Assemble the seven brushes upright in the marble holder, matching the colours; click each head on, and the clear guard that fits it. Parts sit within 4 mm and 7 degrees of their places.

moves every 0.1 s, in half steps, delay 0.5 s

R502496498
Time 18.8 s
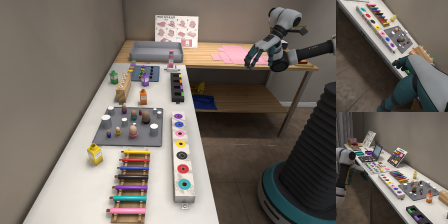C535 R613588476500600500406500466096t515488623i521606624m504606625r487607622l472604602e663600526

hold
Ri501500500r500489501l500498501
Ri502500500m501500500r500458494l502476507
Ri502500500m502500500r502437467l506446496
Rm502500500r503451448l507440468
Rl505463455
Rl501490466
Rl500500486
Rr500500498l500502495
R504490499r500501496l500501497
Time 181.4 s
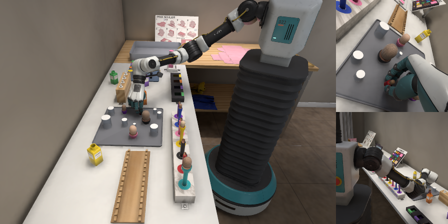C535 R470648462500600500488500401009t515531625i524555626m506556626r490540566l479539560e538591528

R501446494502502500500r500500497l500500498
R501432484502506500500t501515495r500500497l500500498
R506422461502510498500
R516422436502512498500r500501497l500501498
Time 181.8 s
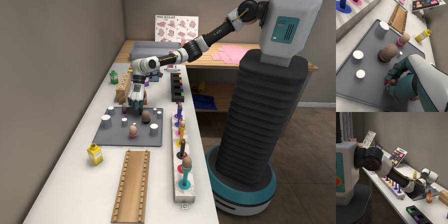C535 R470648462500600500488500401006t515535624i523555625m506557625r490540563l479539557e538591529

R526432415502514498500
R533444406500514498500
R540456403500514498500r500501499l500501499
R542462403500514500500
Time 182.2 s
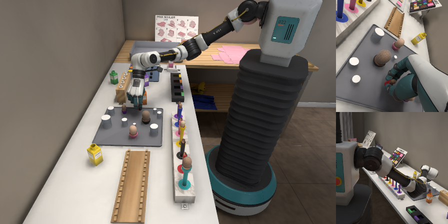C535 R469637460500600501485501401006t515535624i523555625m505556625r490540559l479540554e536588529

R546466402500514500500
R550470403498514498500t500515495r499501499
R552472405498514498500
R554472403498514500500
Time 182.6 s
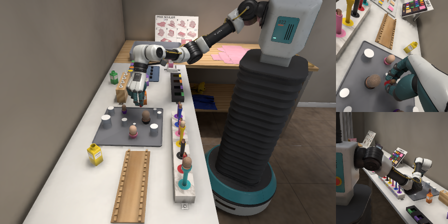C535 R474625445502600502476503403006t515535624i523555625m505556625r490541557l478540552e537591518

R554474405500514502500
R556474406500514502500
R557474408500514502500
R559476408498514502500
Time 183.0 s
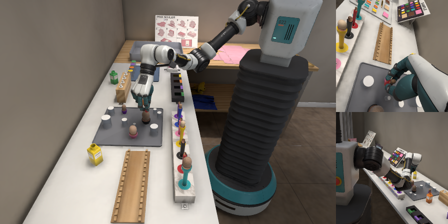C535 R484618423504600501466503406006t515535624i523555625m505556625r490542556l478541551e546594494

R561478409498514502500
R561480409497514504500
R564486407497514506500
R565494411499514506500
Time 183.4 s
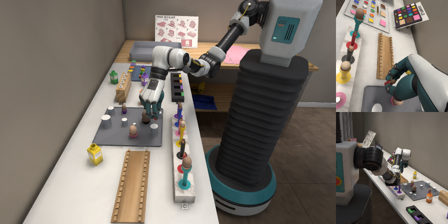C535 R495614403503600501456502410006t515535624i523555625m505557625r490542556l478541551e557591475

R559506424499512506500
R546516441497510506500
R528528464
R515528482498504502500
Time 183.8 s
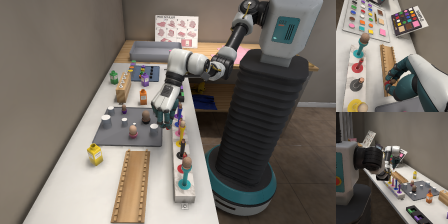C535 R507610384502600499447500415006t515535624i523555625m505557625r490542556l478541551e568585461

R507518495
hold
hold
hold
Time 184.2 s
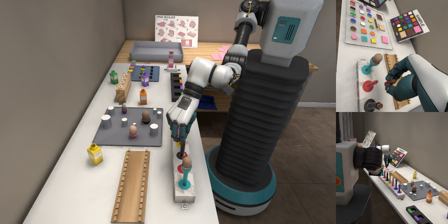C535 R517613369499600498440498420006t515535624i523555625m505557625r490542556l478541551e576581454

hold
Rm500491495
hold
R503496505
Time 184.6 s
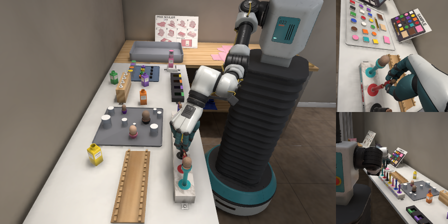C535 R518616367498600497439497420006t515535624i523555625m505557625r490542556l478541551e577581454

hold
hold
R502496500
hold
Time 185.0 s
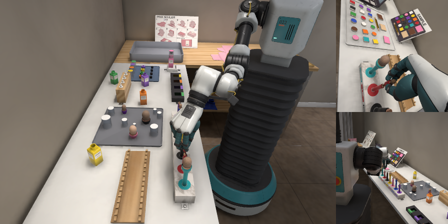C535 R518616367498600497440497420006t515535624i523555625m505556625r490542556l478541551e577581454

R502500500
R504506499
R504510499
R504510499
R504508501
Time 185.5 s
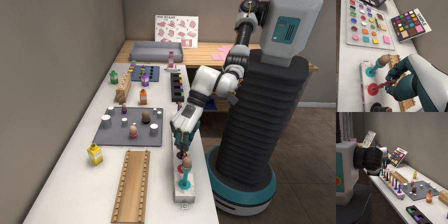C535 R518616368498600497440497420006t515534624i523555625m506556625r490542556l478541551e577581454

R504508501
hold
R502502502t500515495m500492496
hold
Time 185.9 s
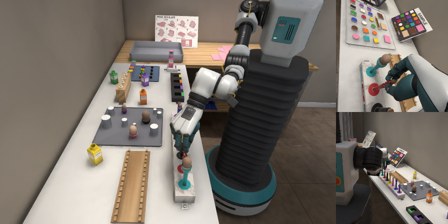C535 R518619367498600497439497420006t515534624i523555625m506556625r490542556l478541551e577581454

hold
R504500501
Rt501518494i499491497m500491496r500501500
R504508501t501520492i498490496m500490495
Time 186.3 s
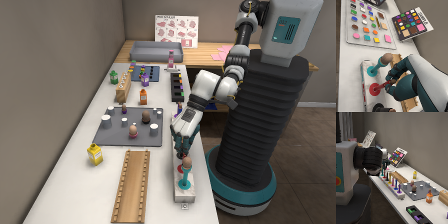C535 R519620367498600497439497420006t515534624i523555625m506556625r490542556l478541551e577582454

R504516503
R503524505m499489495
R503528505
R503526505
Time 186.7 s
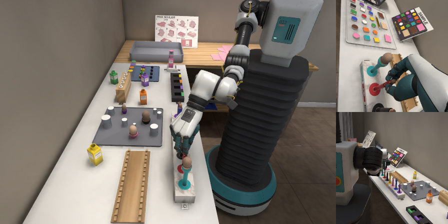C535 R518620367498600497439497420006t515535624i523554625m506556625r490543556l478541551e577582455

R505524505
hold
R505522505
R504516503
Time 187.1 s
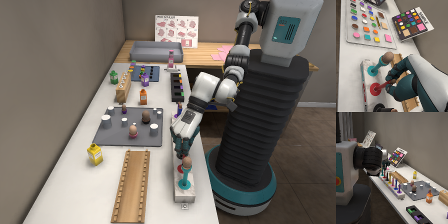C535 R518622367498600496439496421005t514535623i523553625m506557625r490543556l478541551e577582455

R504508503
R504504503
R504500501t503520493
hold
hold
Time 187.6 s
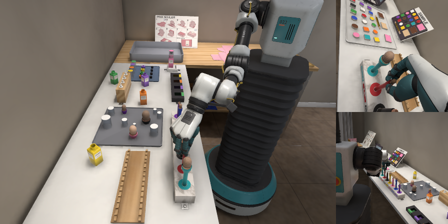C535 R518622367497600496439495421005t514535623i523553625m506556625r490543556l478541551e577582455

hold
Rt501511497i499495499m500494498
Rt500500499i500499500m500499500
Rt500498500i500502500m500502500
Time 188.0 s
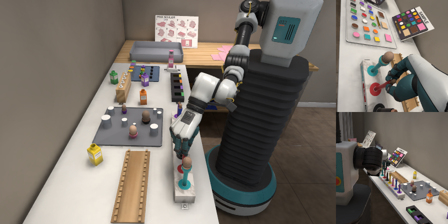C535 R518622367498600497439497420005t514535623i523553625m506556625r490543556l478541551e577582455

Rt500496500i500504500m500504500
Rt500493500i501513500m500510500r500499502l500499501
Rt501492501i500512500m500509500r500500504l500499504
Rt501497501i500507500m500505500r500499504l500499503
Rr500499503l501499505
R504484501r500497504l501499504
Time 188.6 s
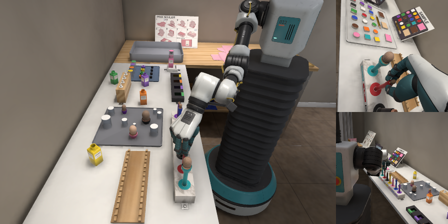C535 R518622367498600497439497420009t514532623i523554625m506557625r490543556l478541551e577582455

R502466500r500498504l501499504
R495448505
R481440515r500500502
R459448538502498500500r500500502
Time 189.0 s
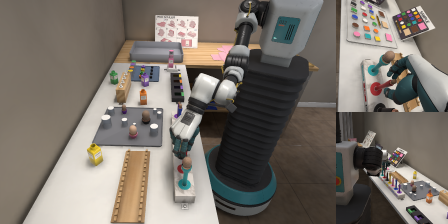C535 R518622367498600497439497420027t515525624i524567625m506567625r490542560l478540554e577582455

R440466561502496498500
R426488579502496498500
R423500589500496498500
R427508590502496498500
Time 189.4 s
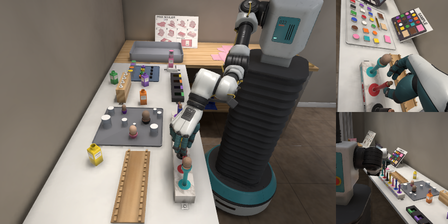C535 R518616368498600497440497420025t515526625i524567625m506567625r490540564l479539559e576581454

R427510590502494498500
R431512588
R430514592500496498500
R434514593500496498500
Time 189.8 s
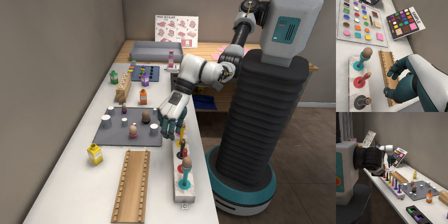C535 R504611381499600498441498419025t515526625i524567625m506567625r490540566l479539559e566585462

R434514595502496498500
R436516595502496498500
R438514595500496500500
R440514596500496500500
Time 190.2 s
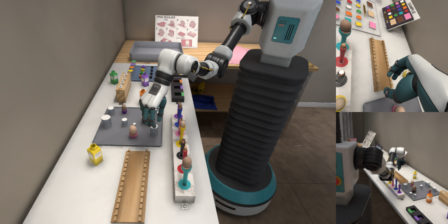C535 R491613397500600499444500417025t515526625i524567625m506567625r490540566l479539559e557588472

R442514598502496500500
R444516598
R445518601500498502500
R447520601500496502500
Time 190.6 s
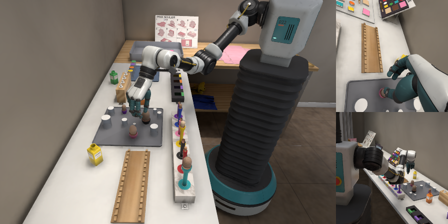C535 R475618418502600500447501415025t515526625i524567625m506567625r490540566l479539559e544590490

R451522602
R456528594500498502500
R465536579
R477538557
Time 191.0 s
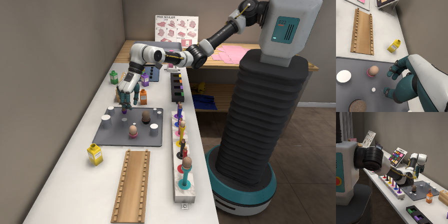C535 R462622438501600501449502414025t515526625i524567625m506567625r490540566l479539559e536587506

R491536533
R498524514500500502500
R503510505
hold
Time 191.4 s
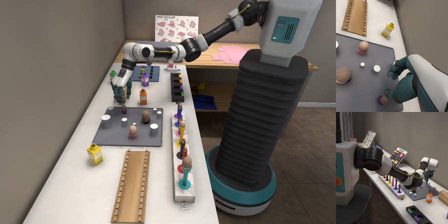C535 R451628458500600501451501413025t515526625i524567625m506567625r490540566l479539559e532584517

R504496501
hold
hold
hold
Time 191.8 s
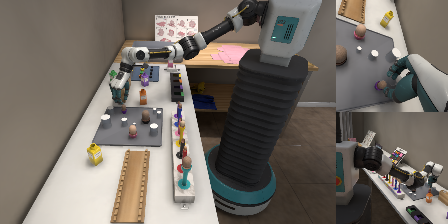C535 R448635464500600500451500413025t515526625i524567625m506567625r490540566l479539559e532584518

hold
hold
R506494499
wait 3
Rt500494500i500506500m500506500
hold
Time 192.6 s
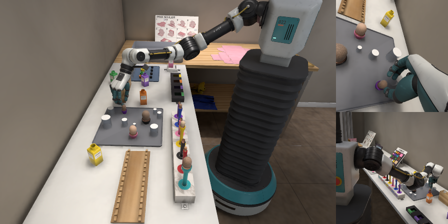C535 R448635464500600501451500413025t515526625i524567625m506567625r490540566l479539559e532584518

hold
hold
hold
hold
R504506503
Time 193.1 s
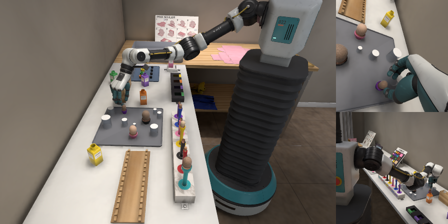C535 R449635464500600501451500413034t515522625i524571625m506571625r490540566l479539559e532584518

R505524505498500500500
R506540503
R506548503
R506544501
R504532501
R504518501
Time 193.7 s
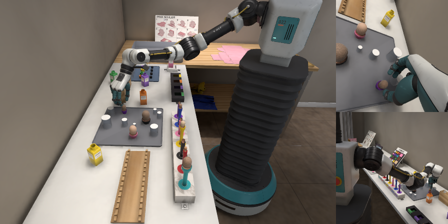C535 R449637464500600500451500413037t515521625i524572625m506573625r490540566l479539559e533584518

hold
hold
hold
hold
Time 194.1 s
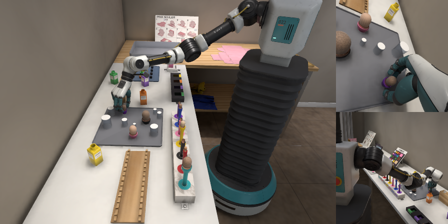C535 R449647464500600500451500413037t515521625i524572625m506573625r490540566l479539559e533585514

hold
R504494503
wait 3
Rt500507500i500495500m500495500
hold
Rt500506500i500495500m500495500
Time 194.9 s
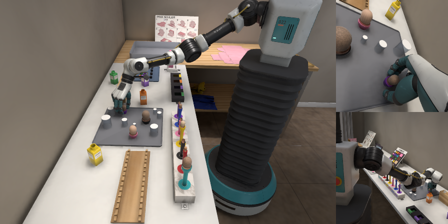C535 R449648465500600500451500413037t515521625i524572625m506573625r490540566l479539559e533585513

Rt500505500i500495500m500495500
Rt500505500i500495500m500495500
Rt500500499i500499500m500495500
Rt500504498i500498499m500499499
Rt501511497i499495498m500497498r500501498l500500499
Rt501514497i499494499m500496498r500500497l501500497
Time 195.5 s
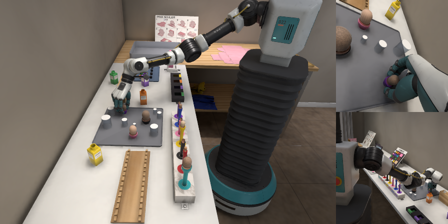C535 R449648465500600500451500413026t515527625i524568625m506568625r490540566l479539559e533585513

Rr500500497
R504488501i499493498m500495498r500500497l501501497
R504474501t501511497r500500497
R509460497500502500500r500500497l500500498
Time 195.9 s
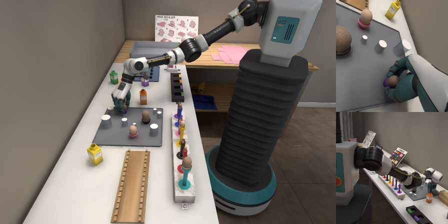C535 R449648465500600500451500413022t515527624i524565625m506564626r490540566l479539559e533585513

R518450489502504498500r500500497l500500498
R536448475504506499500
R555446462507510497500t501512496r500501497l500501498
R572448455509516497500t501514496i499492498m500494498l500501498
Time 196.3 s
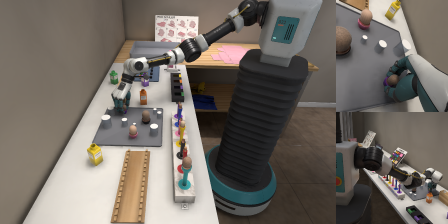C535 R449647465500600500451500413020t515530624i524565626m506564625r490540562l479540556e533585514

R583448451508520499500t501516496i499491498m500493498
R593450452506522499500t502516495m500493497r500501499l500501499
R596448459504522501500i498491497
R596450467504524503500r499501499l500501499
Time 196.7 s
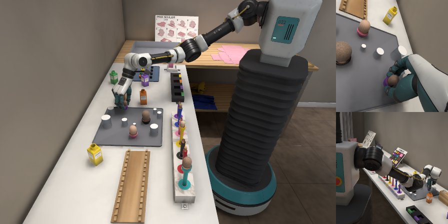C535 R453638461501600502448502415020t515530624i524565625m506564625r490540559l479540553e536589520

R600450471502526502500r499501499
R601452478500528502500
R604454484497530504500
R606456493495530503500
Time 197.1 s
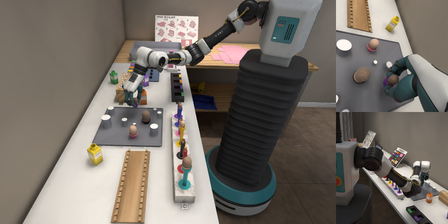C535 R470628452502600507436506423019t515530624i524565626m506564625r490541557l478541551e542596522

R608460499493530503500
R601470504493528503500
R592486507494526501500
R568504507494518499500
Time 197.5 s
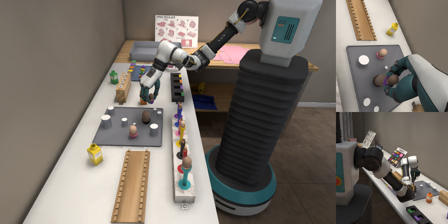C535 R490619447500600507423505437019t515530624i524565625m506564625r490542556l478542551e552605517

R540520504496510499500
R518524503500504500500
R506514499
hold
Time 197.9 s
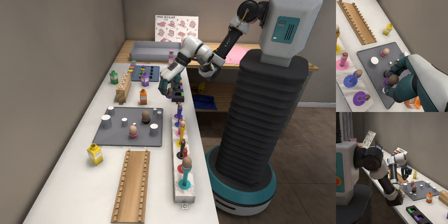C535 R511612447498600501411499454019t515530624i524565625m506564625r490542556l478542551e570614508

hold
hold
hold
hold
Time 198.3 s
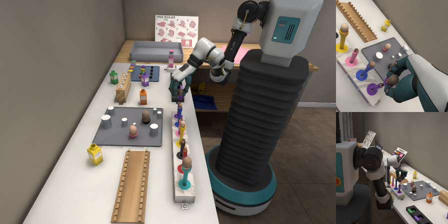C535 R518615448498600499408498461019t515530624i524565625m506564625r490542556l478542551e578617508

R502498498
R500498498
hold
hold
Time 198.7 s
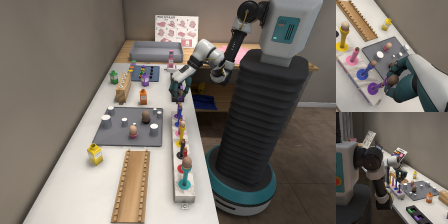C535 R518616448499600499408498461019t515530624i524565625m506564625r490542556l478542551e579617508

hold
R504504501
R504512503498500500500
R504514503
R502512500
R502510500
R502508500
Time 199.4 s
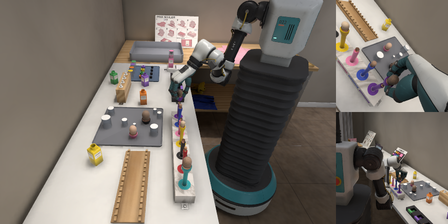C535 R518616448499600499408498461019t515530624i524565625m506564625r490542556l478542551e579617508

Rt500516495m500494498r500501500
R502502498
hold
hold
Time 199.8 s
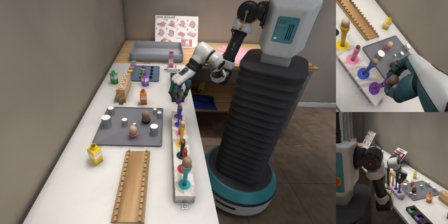C535 R518619448499600498408498461019t515530624i524565625m506564624r490542556l478542551e580618510

hold
R502508500t503525491i498487496m499489496
R504518501t504532487i498483494m499485494
R504526501t505532486i497482494
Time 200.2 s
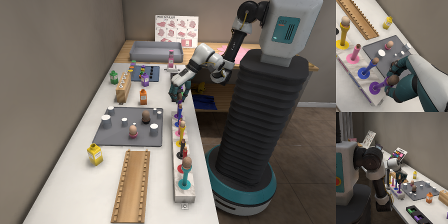C535 R518620448499600499408498461019t514530624i524565625m506564625r490543556l478542551e580618511

R504528501
R504526501m500485494
R504528501t505532486
hold
R502526500
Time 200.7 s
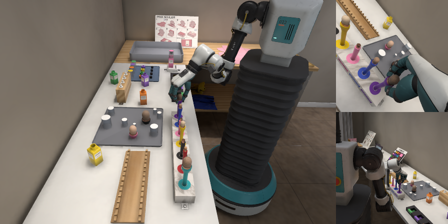C535 R518622448498600498408498461018t514531624i525564625m506564625r490543556l478542551e581618512

R502518500
R502510498
R502506498
R502502498
